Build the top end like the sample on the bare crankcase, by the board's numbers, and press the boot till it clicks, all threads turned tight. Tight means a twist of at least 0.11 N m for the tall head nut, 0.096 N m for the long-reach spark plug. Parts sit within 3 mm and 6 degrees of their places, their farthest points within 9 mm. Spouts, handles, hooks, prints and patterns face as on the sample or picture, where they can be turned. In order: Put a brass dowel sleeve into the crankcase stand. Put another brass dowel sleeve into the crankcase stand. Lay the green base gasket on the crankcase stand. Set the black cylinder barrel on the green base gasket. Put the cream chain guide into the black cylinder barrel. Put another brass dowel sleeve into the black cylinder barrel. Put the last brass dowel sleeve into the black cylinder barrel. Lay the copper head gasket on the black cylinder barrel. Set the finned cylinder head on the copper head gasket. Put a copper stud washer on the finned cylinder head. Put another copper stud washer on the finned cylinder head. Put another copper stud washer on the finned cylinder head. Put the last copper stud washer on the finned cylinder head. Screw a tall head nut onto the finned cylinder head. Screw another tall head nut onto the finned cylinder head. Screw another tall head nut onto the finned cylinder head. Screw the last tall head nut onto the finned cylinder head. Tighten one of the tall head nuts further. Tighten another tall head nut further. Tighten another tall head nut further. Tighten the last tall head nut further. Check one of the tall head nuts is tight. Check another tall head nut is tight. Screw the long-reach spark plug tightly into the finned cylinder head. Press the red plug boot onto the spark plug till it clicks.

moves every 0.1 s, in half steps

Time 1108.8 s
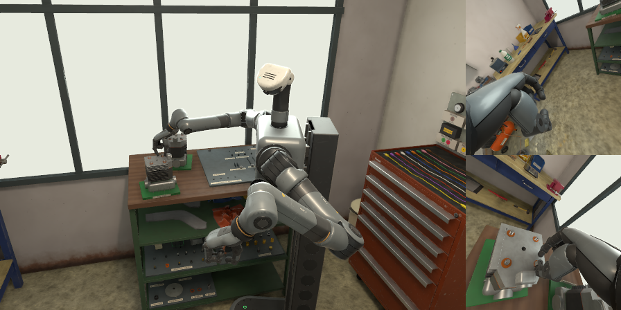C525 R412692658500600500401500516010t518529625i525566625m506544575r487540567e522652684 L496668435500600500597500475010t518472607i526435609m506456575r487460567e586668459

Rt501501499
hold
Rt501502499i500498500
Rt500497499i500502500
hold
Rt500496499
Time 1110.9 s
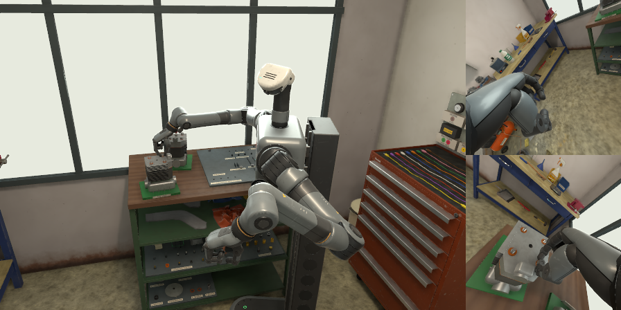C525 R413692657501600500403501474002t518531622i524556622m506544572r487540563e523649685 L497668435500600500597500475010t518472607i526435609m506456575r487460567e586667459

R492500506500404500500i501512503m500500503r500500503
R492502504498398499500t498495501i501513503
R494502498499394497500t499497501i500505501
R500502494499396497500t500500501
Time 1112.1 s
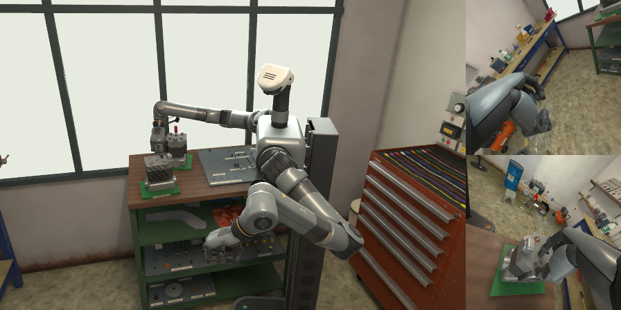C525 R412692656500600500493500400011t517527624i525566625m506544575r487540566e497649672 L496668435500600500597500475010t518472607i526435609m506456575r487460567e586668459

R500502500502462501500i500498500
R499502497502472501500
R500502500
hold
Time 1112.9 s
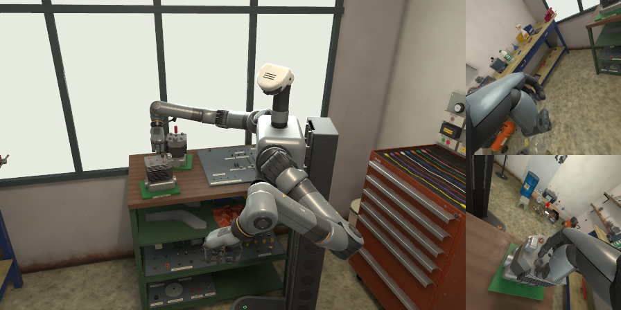C525 R412692656500600500510500400008t517529624i525563625m506544575r487540566e493648669 L496668435500600500597500475010t518472607i526435609m506456575r487460567e586668459

R499502502500502500500t500505500
R499502502500506500500t500501500i499494500
R499502502500506500500t500499500i499494500
R500502500500506500500i499494500
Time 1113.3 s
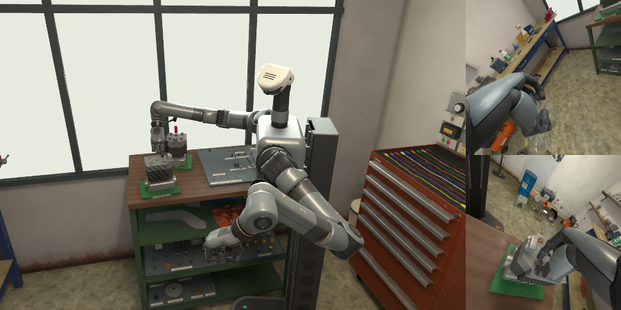C525 R412692656500600500507500400005t516530624i524558626m506544575r487540566e493648669 L496668435500600500597500475010t518472607i526435609m506456575r487460567e586668459

R499504502502506501500t501507498i500493497
R499504502502508501500t502520494i498482492m500500498r500500498
R499504504500508500500t504530488i498473484m500500497r500500497
R499502504500510500500t505532486i498470483
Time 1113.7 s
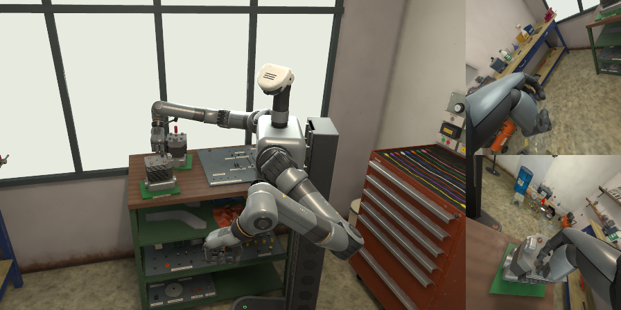C525 R412692656500600500502500400001t515532623i524556625m506544573r487540565e495649670 L496668435500600500597500475010t518472607i526435609m506456575r487460567e586668459

R497502501500514500500m500500497r500500497
R497502501500514500500m500500497r500500497
R497500501499514502500m500500497
R497500501501514503500t508530487m500500497r500500497
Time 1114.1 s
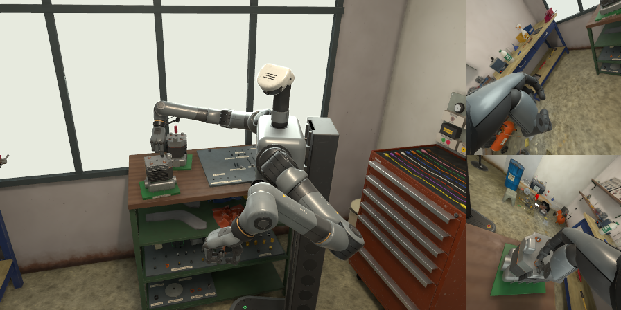C525 R412692656500600500490500400000t513534623i524555625m506544569r487540561e497649672 L496668435500600500597500475010t518472607i526435609m506456575r487460567e586668459

R497500501502512501500
R497502501500508500500m500500497r500501497
hold
Rm500500497r500501498
R496500501
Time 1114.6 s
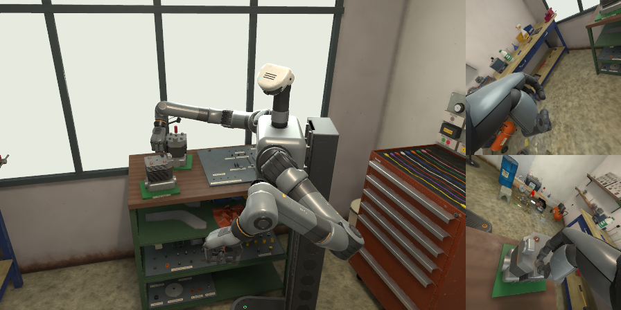C525 R412692656500600500485500401000t513534623i524555624m506544565r487541558e499650674 L496668435500600500597500475010t518472607i526435609m506456575r487460567e586668459

R496500501502502501500
R495500502501510503500t510530487m500501499r500501499
R495500502499520502500
R497502503499526502500
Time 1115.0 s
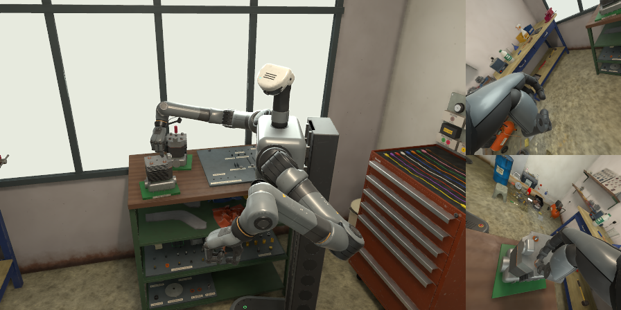C525 R412692656500600500478500402000t513534623i524555624m506545564r486542556e501650675 L496668435500600500597500475010t518472607i526435609m506456575r487460567e586668459

R497500503500526500500
R495500502502526501500
R495500502501528503500t513530487
R497500503501528503500e524492517
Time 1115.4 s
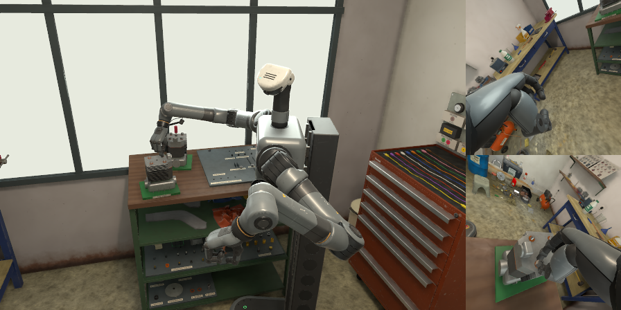C525 R412692656500600501460501408000t511534622i524554624m506545563r486543556e506650678 L496668435500600500597500475010t518472607i526435609m506456575r487460567e586668459

R494500504499526502500
R494500504500520500500
R496500505500514500500t515531486
R494500504501510503500
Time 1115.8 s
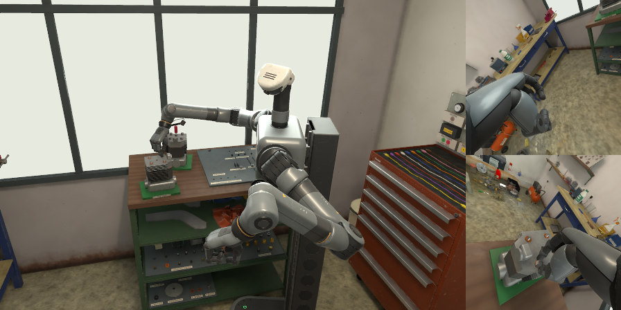C525 R412692656501600500447500415000t511534622i524554624m506545563r486543556e510649680 L496668435500600500597500475010t518472607i526435609m506456575r487460567e586668459

R495500502501510503500
R496500505502510501500
R496500505500510500500
R496500505500510500500t516531486
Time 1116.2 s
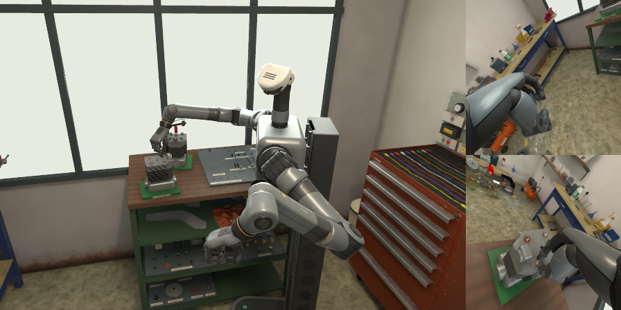C525 R412692657501600500443501418000t511534622i524554624m506545563r486543556e512649681 L496668435500600500597500475010t518472607i526435609m506456575r487460567e586668459

R497500503501510503500
R497500503501510503500
R497500503502510501500t517531486
R496500505500510500500
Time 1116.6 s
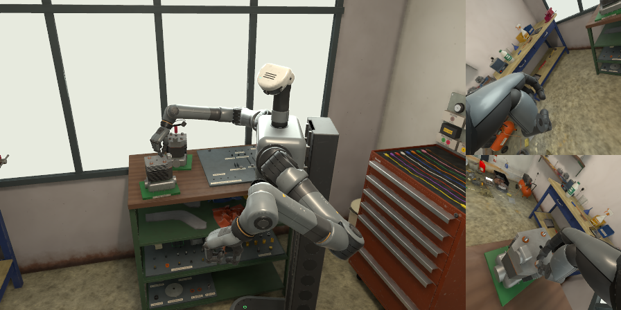C525 R412692657500600500437500422000t511534622i524554624m506545563r486543556e513649682 L496668435500600500597500475010t518472607i526435609m506456575r487460567e586668459

R497500503500510500500
R500500500500498500500
Rt518532485i498471483
hold
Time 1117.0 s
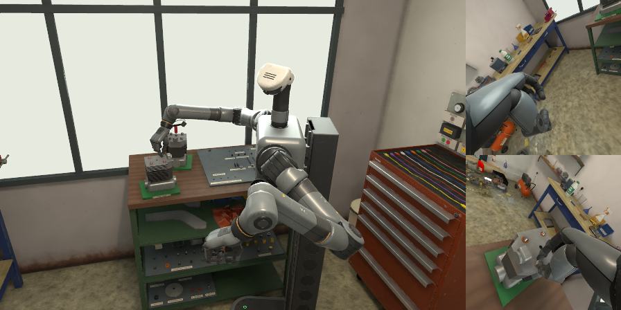C525 R412692657501600500437500422000t511533622i524554624m506545563r486543556e513649682 L496668435500600500597500475010t518472607i526435609m506456575r487460567e586668459

hold
hold
R500500500502508501500
R500500500502514501500
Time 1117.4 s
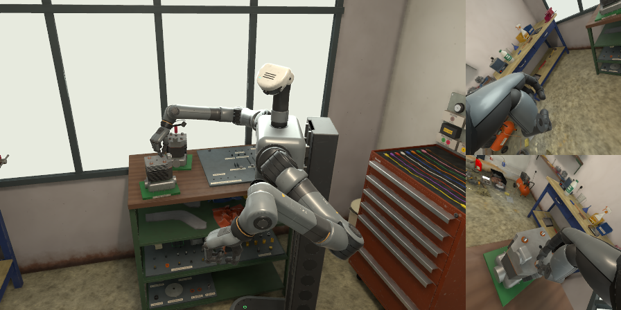C525 R412692657500600500435501424000t512533623i524554624m506545563r486543556e514649682 L496668435500600500597500475010t518472607i526435609m506456575r487460567e586668459

R500500500500514500500t519533485i498471483
R500500500500514500500
hold
hold
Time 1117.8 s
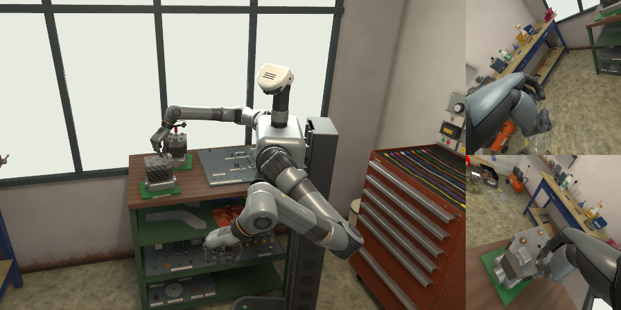C525 R412692657501600500430501429000t512533623i524554624m506545563r486543556e515648683 L496668435500600500597500475010t518472607i526435609m506456575r487460567e586668459

hold
Rt511517495i499484493
Rt499500500i500499500
Rt500499500i500501500
Rt500499500i500502500
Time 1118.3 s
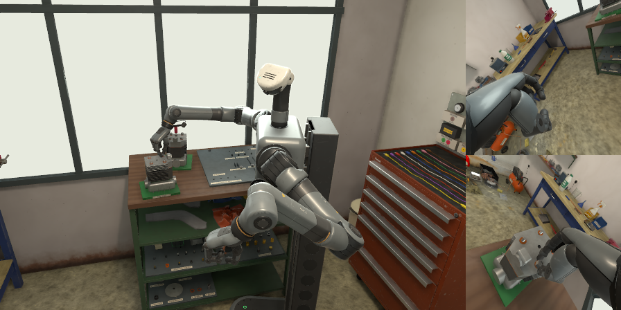C525 R412692657501600500429501429003t510531623i524555625m506545563r486543556e515648683 L496668435500600500597500475010t518472607i526435609m506456575r487460567e586668459

Rt502499500i500502500
Rt502498500i500503500
Rt504493500i501511500m500499504r500499504
Rt505492500i501513500m500500506r500498506
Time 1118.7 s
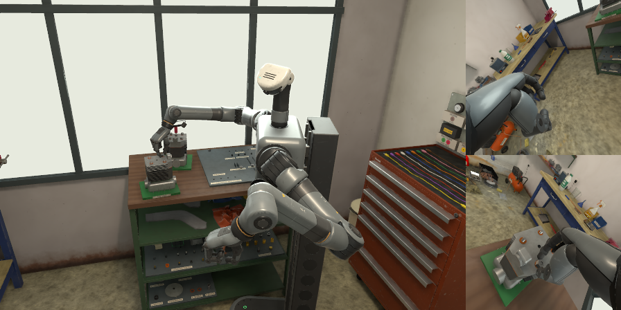C525 R412692657501600500429501429007t512528623i525559624m506545564r487542557e516648683 L496668435500600500597500475010t518472607i526435609m506456575r487460567e586668459

Rt505494500i501513500m500500506r500497507
Rt502499500i501510500m500500506r500499506
Rt501502500m500499505r500500504
Rm500499504
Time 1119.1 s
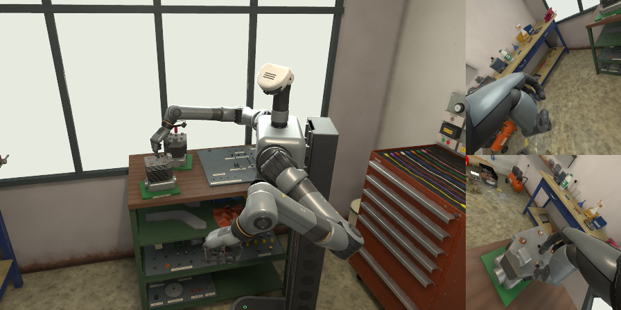C525 R412692657500600500429501429018t517524623i526573624m506544573r487540565e516648683 L496668435500600500597500475010t518472607i526435609m506456575r487460567e586668459

Ri500501501r500500501
Ri500499501r500500501
R500498500i500498501m500500501
R500496500i500497500
R499492502i500496500
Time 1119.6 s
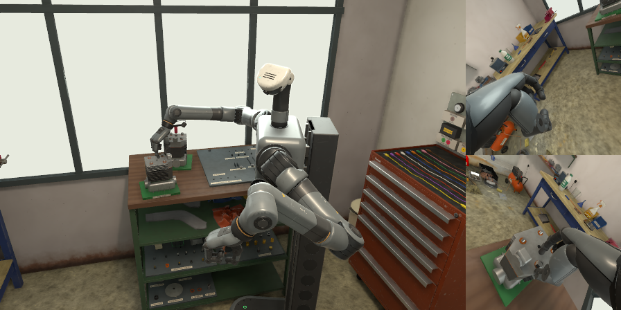C525 R412692657501600500429501429016t517525623i526572625m506544575r487540566e516648683 L496668435500600500597500475010t518472607i526435609m506456575r487460567e586668459

R499486502
R502478501i500498500
R508470503
R529470514i500499500
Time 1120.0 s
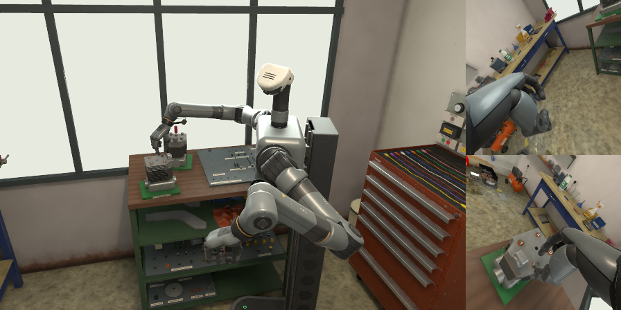C525 R413687657500600501429501429015t517525623i525568625m506544575r487540567e516646683 L496668435500600500597500475010t518472607i526435609m506456575r487460567e586668459

R562478530
R590494546
R606510553e602422522 Le500500500
R611522553498498499500e593376507
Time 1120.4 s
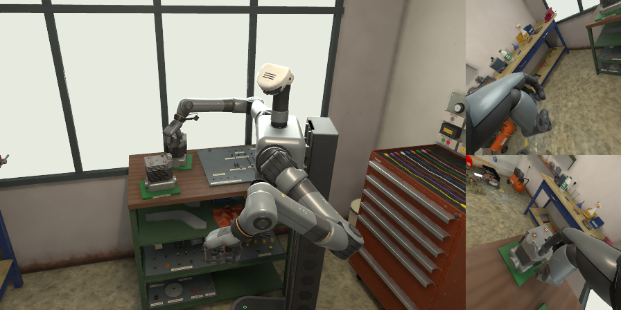C525 R430686666500600501429500430014t517525623i525568625m506544575r487540567e534635689 L496668435500600500597500475010t518472607i526435609m506456575r487460567e586668459

R606530547498496499500e560332478
R601536545501496498500e524330455
R601538550e511372451
R601536556e518428466
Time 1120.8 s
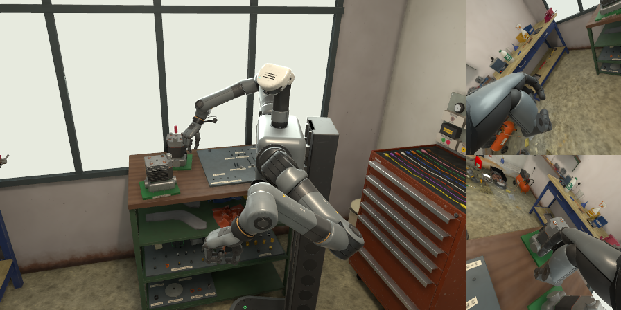C525 R452693676500600501430501428014t517525623i525568625m506544575r487540567e542602681 L496668435500600500597500475010t518472607i526435609m506456575r487460567e586668459

R601538556e529468483
R600538553e537492496
R601542551e544506500
R602544548e546514503
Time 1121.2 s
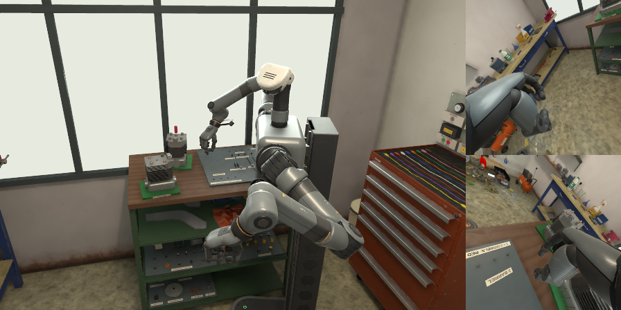C525 R471700686499600501430500428014t517525623i525568625m506544575r487540567e550598679 L496668435500600500597500475010t518472607i526435609m506456575r487460567e586668459

R604546548e541518504
R607550552499498497500e539520503
R607554552e532526505
R605556551e528530505
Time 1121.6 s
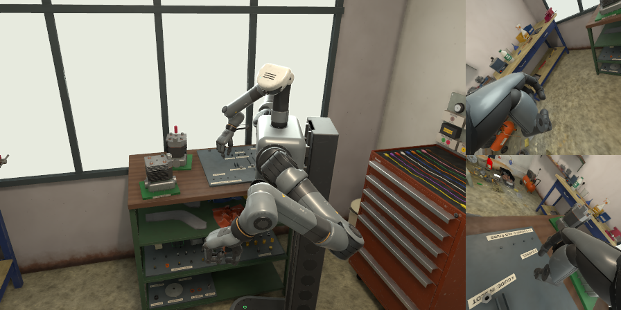C525 R495712699499600500431500428014t517525623i525568625m506544575r487540567e558603680 L496668435500600500597500475010t518472607i526435609m506456575r487460567e586668459

R594554545e523534508
R577550535e516532508
R552538522e506526508
R528528512e498516506
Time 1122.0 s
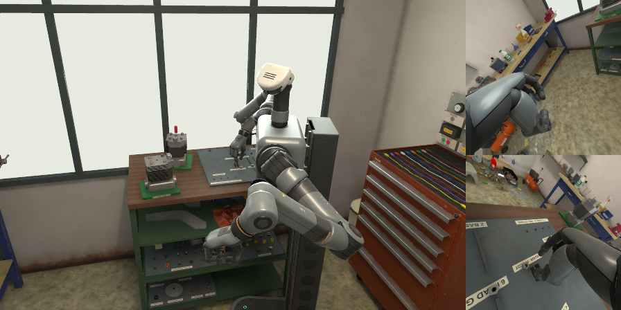C525 R512722707499600500431500428014t517525623i525568625m506544575r487540567e562609681 L496668435500600500597500475010t518472607i526435609m506456575r487460567e586668459

R511516504e499510504
R504508501
R502502501500500500500
hold
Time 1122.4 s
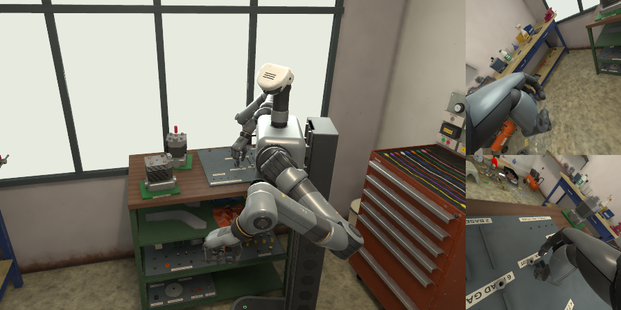C525 R513725707500600500431500428014t517525623i525568625m506544575r487540567e561611682 L496668435500600500597500475010t518472607i526435609m506456575r487460567e586668459

R500500500
hold
R500502500i500499500
R502510494t500502500i500497499
R503520486500504500500t501508498i499490497m500500498r500500498e504508501
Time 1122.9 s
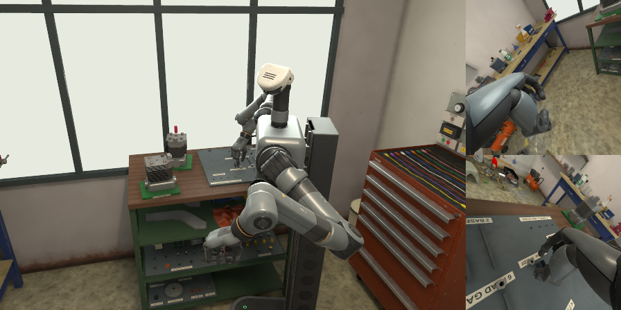C525 R513726707500600500431500428014t517525623i525567625m506544575r487540567e561611682 L496668435500600500597500475010t518472607i526435609m506456575r487460567e586668459

R502526488t500499500i500499500m500501500r500500501e506514502
R503526492t500505499i499495499m500500499r500500499e501518504
R501520496t499497501i500505501m500500501r500500501e497512503
R501514498e495506502
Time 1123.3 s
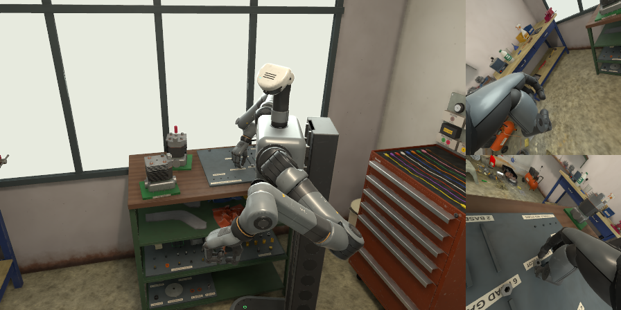C525 R514731705500600500430500429007t517529622i525562624m506544574r487540566e561614683 L496668435500600500597500475010t518472607i526435609m506456575r487460567e586668459

R500508500e497504501
R500504500i500502501
hold
hold
hold
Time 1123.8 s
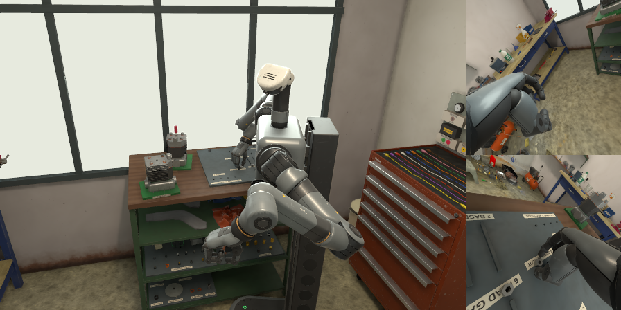C525 R514732705500600500430500429012t516526623i525566625m506544575r487540567e560615683 L496668435500600500597500475010t518472607i526435609m506456575r487460567e586668459

Rt501502500i500498500
R500502500t500505500i499495500
hold
Ri499494500
Rt500503501i499494500
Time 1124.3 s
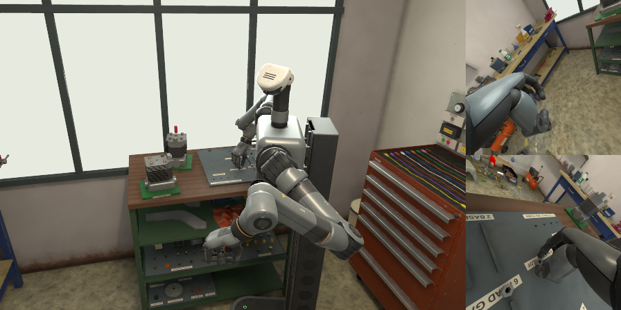C525 R514732705500600500430500429006t517531623i525562625m506544575r487540567e560615683 L496668435500600500597500475010t518472607i526435609m506456575r487460567e586668459

Rt500503500i499494499
R501502503t500504500i499493499
R501498503t501503499i500496499
R501492503t501506498i499492497m500500498r500500499
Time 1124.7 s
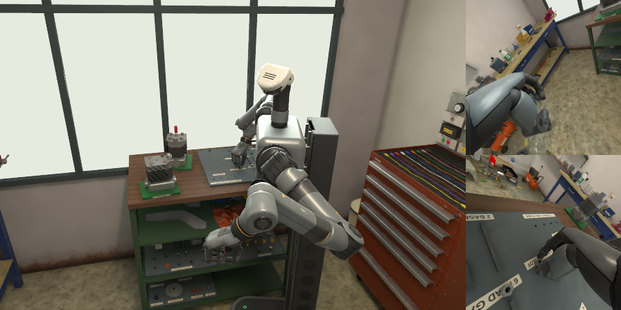C525 R514732705500600500430500429003t516532624i525559626m506544575r487540567e561614683 L496668435500600500597500475010t518472607i526435609m506456575r487460567e586668459

R498486499t502511497i499489496m500500497r500500497
R493478496i499489496
R481468487t502512497m500500497r500500497
R456456474500498500500t502511497m500500497r500500497
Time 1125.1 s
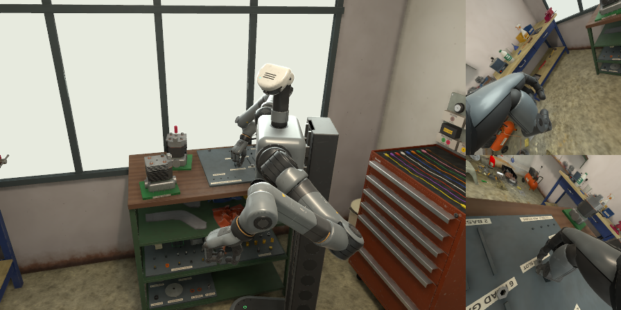C525 R513728704500600500430500429002t516533623i524558625m506544572r487540564e564613681 L496668435500600500597500475010t518472607i526435609m506456575r487460567e586668459

R431444460500494500500m500500497r500500497
R416442450500492500500
R407442445499490502500t503511497m500500497r500500497
R402444441499490502500
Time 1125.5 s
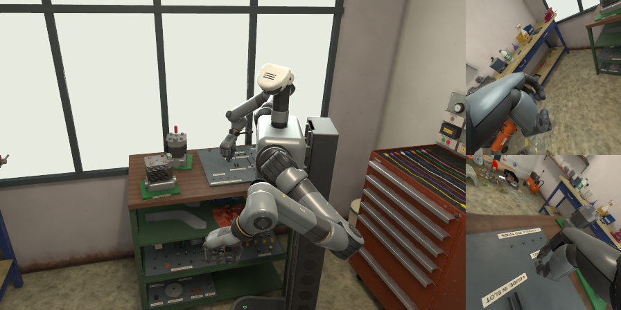C525 R495715694500600500434500425001t515533623i524558625m506544568r487540560e565609680 L496668435500600500597500475010t518472607i526435609m506456575r487460567e586668459

R404448442500490500500
R402448441500490500500m500500497r500501498
R402450441499490502500
R401450438499488502500
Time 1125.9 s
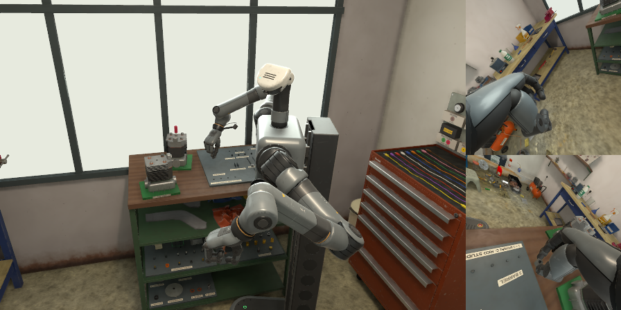C525 R474703681500600500440500420001t515533623i524558625m506544565r487541558e558609682 L496668435500600500597500475010t518472607i526435609m506456575r487460567e586668459

R401450438499488502500t504511497m500501499r500501499
R400450440497490501500
R400452440497490501500
R398454440499490502500
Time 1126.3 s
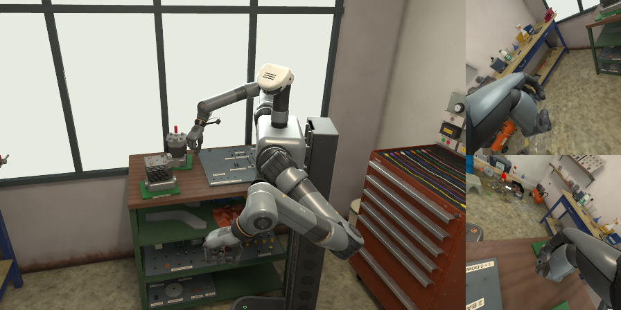C525 R453693667500600499447499415002t516533623i524558625m506545564r487542557e544610685 L496668435500600500597500475010t518472607i526435609m506456575r487460567e586668459

R398456440499490502500
R399458438500490500500e408498492
R397460437500490500500e402498483
R397462437499490502500
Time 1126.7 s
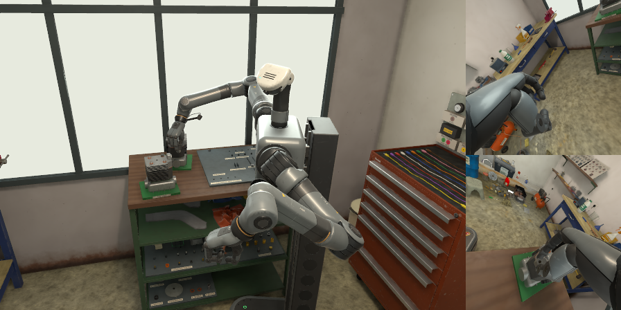C525 R431683654500600499454499411002t516533623i524558625m506545564r487542557e523611683 L496668435500600500597500475010t518472607i526435609m506456575r487460567e586668459

R399472438499490502500
R397480437499490502500
R403494439499490502500
R421520452e419518453
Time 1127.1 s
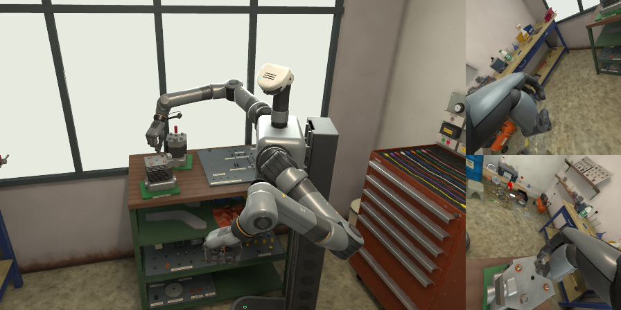C525 R409679640500600498461498408002t516533623i524558625m506545564r487542557e501614675 L496668435500600500597500475010t518472607i526435609m506456575r487460567e586668459

R448540467501496503500
R475540485
R494530498
R501516504
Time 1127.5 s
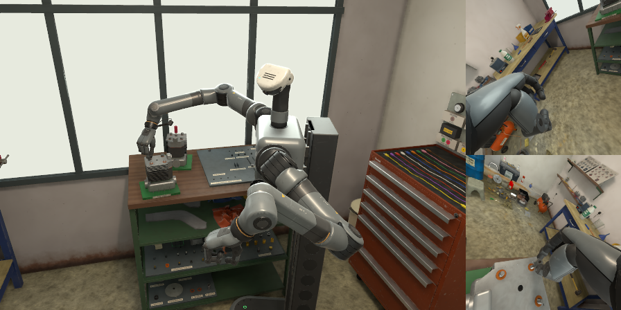C525 R401686635499600499463498407002t516533623i524558625m506545564r487542557e493618670 L496668435500600500597500475010t518472607i526435609m506456575r487460567e586668459

R501510503
R500504500500500500500
hold
hold
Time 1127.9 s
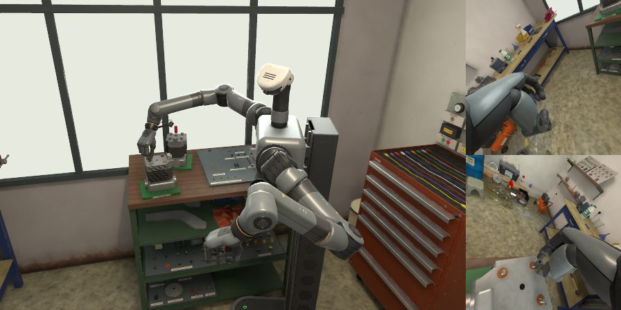C525 R401687636499600499463498407002t516533623i524558625m506545564r487542557e493618670 L496668435500600500597500475010t518472607i526435609m506456575r487460567e586668459

hold
hold
hold
R500502500t503516495i499485494r500501500
